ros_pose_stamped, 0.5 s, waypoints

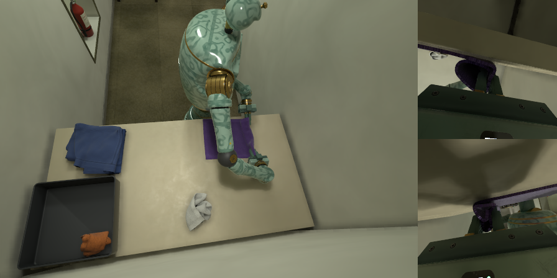R 335 -314 21, -24 83 -50, -96 -27 1, 17. L 295 -125 27, 25 -89 -37, 96 27 0, 6. Base. Camera 20 -831 1186, 3 43 -90, 99 14 10
right_pose: {position: {x: 0.3346, y: -0.3137, z: 0.0212}, orientation: {x: -0.687, y: 0.527, z: 0.401, w: 0.298}}
right_gripper: {position: 0.0175}
left_pose: {position: {x: 0.2953, y: -0.1249, z: 0.0269}, orientation: {x: 0.502, y: 0.659, z: -0.338, w: 0.446}}
left_gripper: {position: 0.0058}
base: {forward: 0.0000, left: 0.0000, turn_left: 0.000}

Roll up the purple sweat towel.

right_pose: {position: {x: 0.3361, y: -0.3135, z: 0.0219}, orientation: {x: -0.689, y: 0.527, z: 0.397, w: 0.299}}
right_gripper: {position: 0.0095}
left_pose: {position: {x: 0.2953, y: -0.1249, z: 0.0268}, orientation: {x: 0.503, y: 0.659, z: -0.337, w: 0.446}}
left_gripper: {position: 0.0033}
